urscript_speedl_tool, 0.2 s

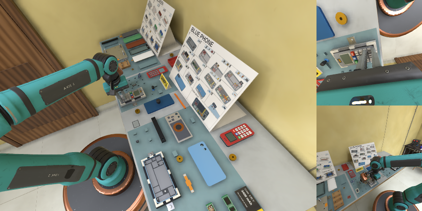R -284 602 554, -1 100 1, -93 0 -37, 14. Camera 646, -12 77 62, 99 15 0

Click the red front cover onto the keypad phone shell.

speedl(in_tool([-0.022, 0.003, -0.040, 0.00, 0.00, 0.00]), a=5)
rq_move(223)
